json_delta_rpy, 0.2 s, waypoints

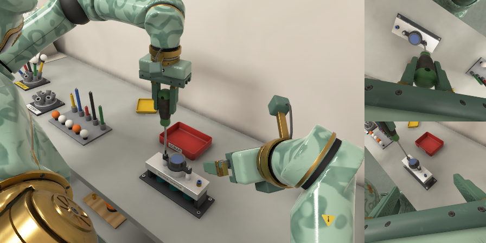R 417 -259 271, 30 69 -66, 92 -39 0, 110. L 425 -26 277, 1 0 -100, -44 90 0, 32. Base. Camera 80 -455 614, 57 60 -57, 75 -66 5

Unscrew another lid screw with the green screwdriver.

{"right": {"position": {"x": 0.6, "y": 0.1, "z": -0.4}}, "left": {"position": {"x": 1.7, "y": -1.8, "z": -3.4}, "rotation": {"roll": 0.0, "pitch": 0.0, "yaw": 27.5}, "grip": 0.00}, "base": {"forward": 0.1, "left": -0.2, "turn_left": 0.0}}
